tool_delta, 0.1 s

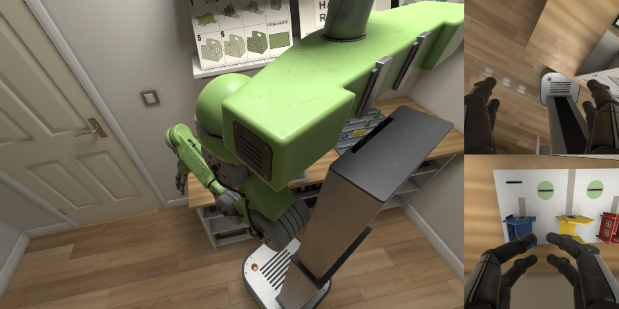R 67 805 976, -3 100 -1, -97 -4 -24, 14, tips 19 -15 146, 18 15 147, -18 15 147, -18 -15 146. L -231 713 534, 0 100 0, 79 0 61, 126, tips 18 74 147, 18 -74 147, -18 -74 147, -18 74 147. Base. Camera 932, -7 73 68, 100 10 0

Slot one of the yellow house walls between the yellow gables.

R499501500500500500501t500500500i500500500m500499500r500500500 L501499500 B474448501
